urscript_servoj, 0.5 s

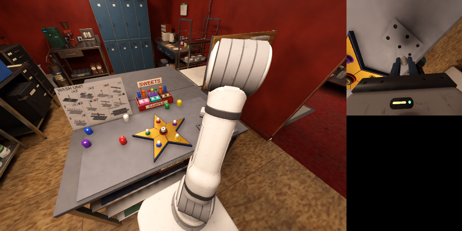R joints 46 13 122 0 44 3, 352 -300 983, 0 -1 -100, -74 -67 0, 19. Torso joints 492. Base. Camera -2 114 1529, 66 -32 -68, -44 -90 0
servoj([0.7970, 0.2354, 2.1249, -0.0051, 0.7754, 0.0437])
rq_move(210)
set_torso([0.492])
set_base([0.000, 0.000, 0.0000])

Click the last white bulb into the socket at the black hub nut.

servoj([0.5009, 0.1458, 2.1616, 0.0011, 0.8307, 0.3350])
rq_move(233)
set_base([0.000, 0.000, -0.0003])
